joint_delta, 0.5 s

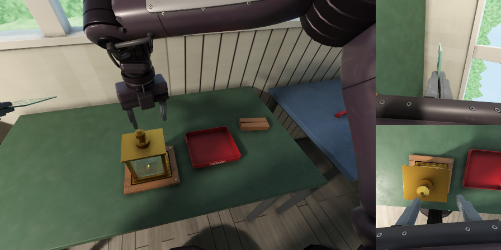R joints 131 0 -112 83 -73 43 157, 465 53 272, 0 0 -100, 25 -97 0, 70. L joints 148 107 -118 134 -67 -24 24, 496 394 331, 88 7 -47, 47 3 88, 2. Torso joints 692. Base. Head -8 48. Camera 132 -6 602, 67 -10 -74, -14 -99 0

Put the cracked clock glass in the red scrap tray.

R542684433632506477362500 L501502503499499502499501 T499 B500500500 E501500
